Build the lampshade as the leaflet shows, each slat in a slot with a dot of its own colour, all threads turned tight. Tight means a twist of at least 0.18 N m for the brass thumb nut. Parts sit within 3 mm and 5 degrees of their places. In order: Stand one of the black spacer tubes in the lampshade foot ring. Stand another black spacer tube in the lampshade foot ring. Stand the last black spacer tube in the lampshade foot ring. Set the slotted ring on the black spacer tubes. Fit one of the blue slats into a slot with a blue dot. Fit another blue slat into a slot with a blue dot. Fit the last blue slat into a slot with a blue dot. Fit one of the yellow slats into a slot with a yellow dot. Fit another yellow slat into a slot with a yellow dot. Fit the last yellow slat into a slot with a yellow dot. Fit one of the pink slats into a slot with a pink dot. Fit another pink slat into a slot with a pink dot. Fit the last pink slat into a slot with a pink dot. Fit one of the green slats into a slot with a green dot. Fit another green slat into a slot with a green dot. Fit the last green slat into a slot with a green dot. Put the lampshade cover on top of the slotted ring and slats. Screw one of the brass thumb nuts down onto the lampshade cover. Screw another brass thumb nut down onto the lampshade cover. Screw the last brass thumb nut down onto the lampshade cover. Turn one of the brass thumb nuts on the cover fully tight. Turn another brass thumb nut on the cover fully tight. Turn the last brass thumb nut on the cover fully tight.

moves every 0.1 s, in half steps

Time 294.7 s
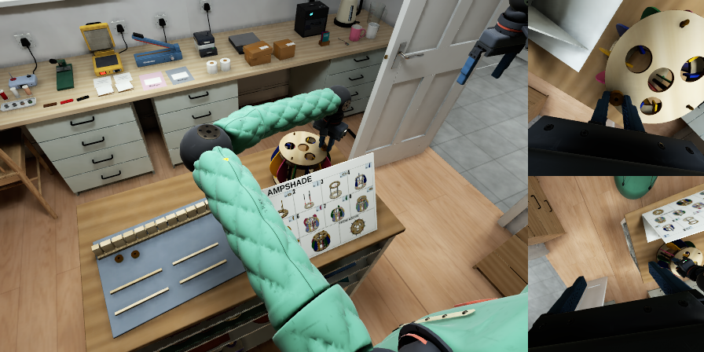C549 R649608438500600500405500469110e754573371 L562694457501600500432500573023e469617372

L497498499500612500500
L497498499501614502500e513518509
L498498496501612502500
L497498497502612499500e513510509
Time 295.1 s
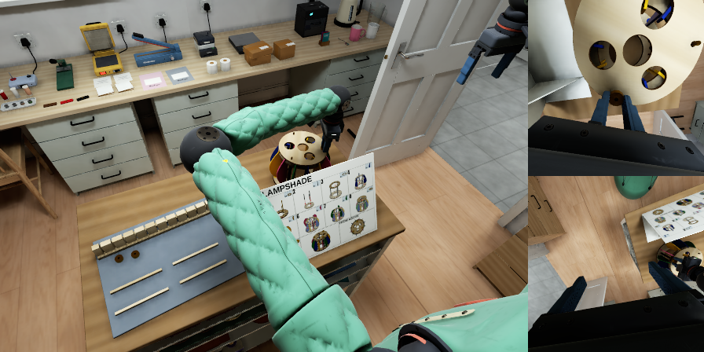C549 R649607438500600500405500469110e754573371 L561694458500600500505500600023e469619372

L498498496502612499500
L498498496502614499500
L499498498502614499500e513516509
L499498498502612499500
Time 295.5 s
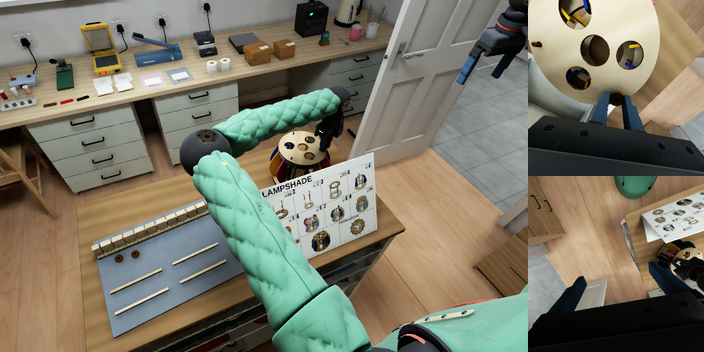C549 R649607438500600500405500469110e754573371 L561694457500600499575500566023e469620372

L499498498502612499500e512508508
L499498498502614499500
L501498497502614499500
L501498497502616499500e513514509
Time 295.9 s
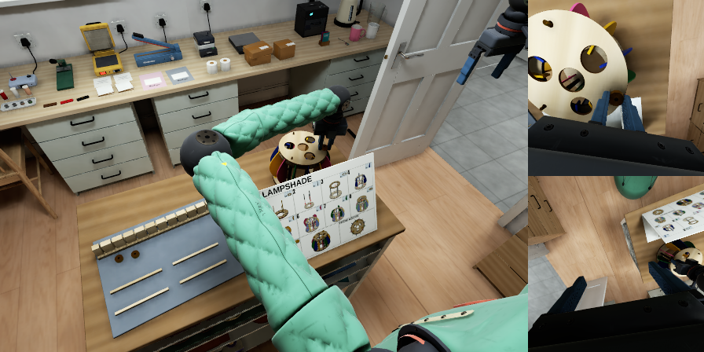C549 R649607438500600500405500469110e754574371 L561695457500600499600500502023e469621372

L501498497502612499510
L501498497502580499500
hold
hold
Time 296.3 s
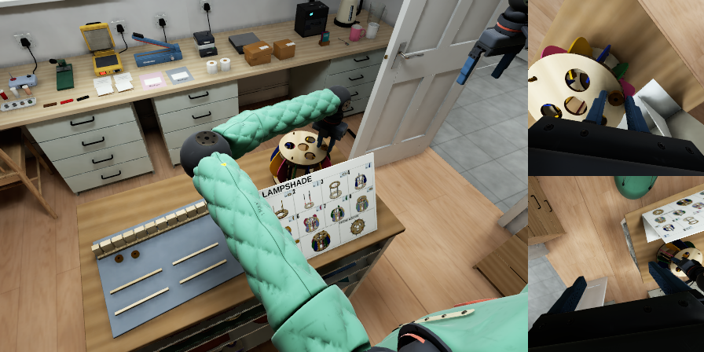C549 R649608438500600500405500469110e754573371 L561695458500600500581500441033e469622372

hold
L498496496500500500500
hold
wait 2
L501496497500456500500e511502506
